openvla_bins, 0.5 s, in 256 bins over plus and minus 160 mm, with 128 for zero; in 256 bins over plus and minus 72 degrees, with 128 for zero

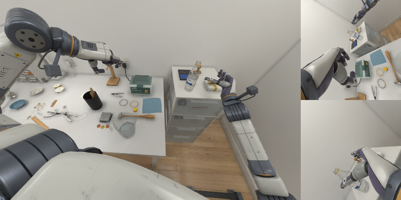R 342 -132 533, -51 -69 51, 86 -39 33, 96, tips 15 -13 123, 21 106 124, 4 107 125, -12 107 122, -28 105 102. L -166 -126 422, 4 28 96, -94 33 -6, 27, tips 16 -18 107, 16 -77 108, 6 -44 74, -10 -40 66, -21 -39 60. Base. Camera 634, 0 -65 -76

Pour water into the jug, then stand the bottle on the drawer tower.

done
